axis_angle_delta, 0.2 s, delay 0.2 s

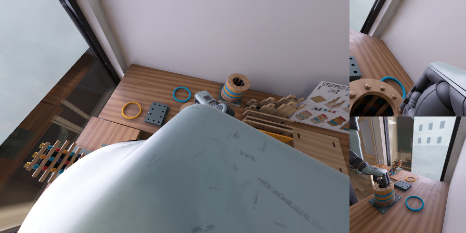R 168 -475 994, 19 -15 -97, 77 -59 24, 0, tips 27 52 97, 23 57 149, 8 52 90, -14 48 80. Base. Head -57 64. Camera 63 -52 1671, 24 -37 -90, -84 -54 0

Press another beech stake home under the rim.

position: 3.0 0.9 -0.2; rotation: -0.24 0.88 0.42 0.1; thumb: 0.1 0.1 0.0; index: 0.0 0.0 0.0; middle: 0.0 0.0 0.0; ring: 0.0 -0.1 0.0
base: 0.0 0.0 0.0
